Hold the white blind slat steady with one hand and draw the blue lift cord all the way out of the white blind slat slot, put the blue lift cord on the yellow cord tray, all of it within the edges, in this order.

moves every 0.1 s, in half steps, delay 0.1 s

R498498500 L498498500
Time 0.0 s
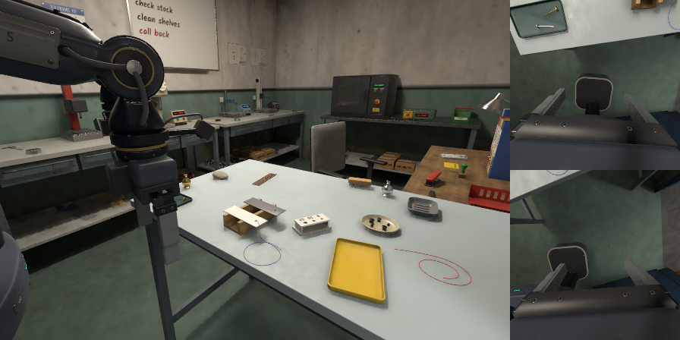C518 R463554330500600500561500421110e397475293 L413549415500600500561500421110e336476413

B504498501
B514494502
B528489505
B542483507
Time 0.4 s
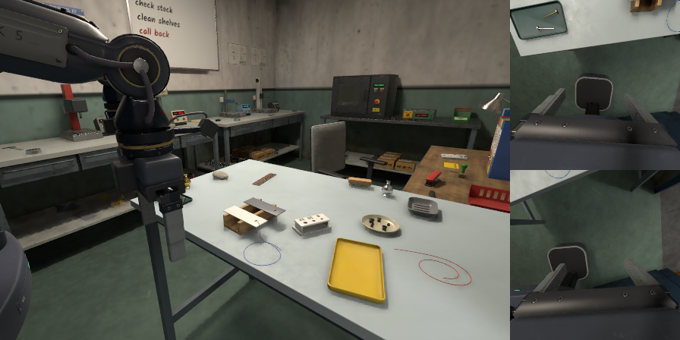C518 R466553331500600500561500421110e399475294 L415549416500600500561500421110e338476414

B551480509
B556477510
L498500500 B556478510
B552479509
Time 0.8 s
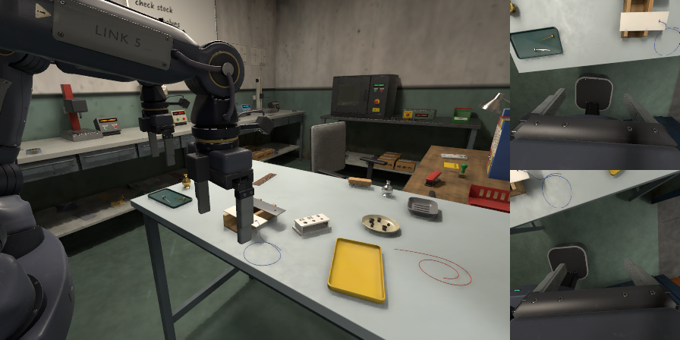C518 R489554342500600500563500423110e421475302 L436549425500600500563500423110e357476420

B544482507
B532487505
B517493503
hold
